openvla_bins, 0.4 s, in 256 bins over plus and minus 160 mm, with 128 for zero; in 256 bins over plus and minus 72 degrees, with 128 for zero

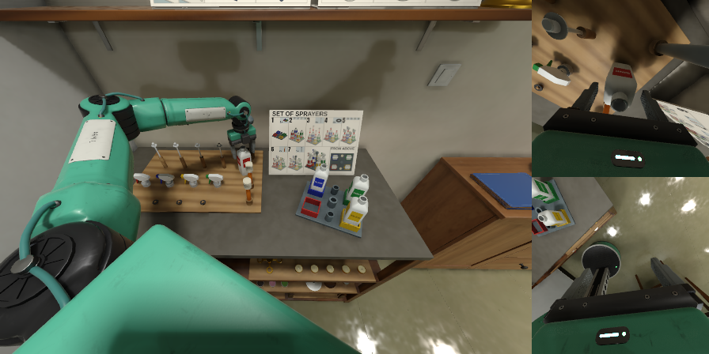R 513 72 201, 0 70 72, 87 35 -34, 110. L -99 -109 802, 0 70 72, 87 -35 35, 80. Base. Head 29 46. Camera 1488, 0 -70 -72

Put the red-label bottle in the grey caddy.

128 128 128 128 128 128 255 128 132 133 128 128 128 185 128 128 128 128 128
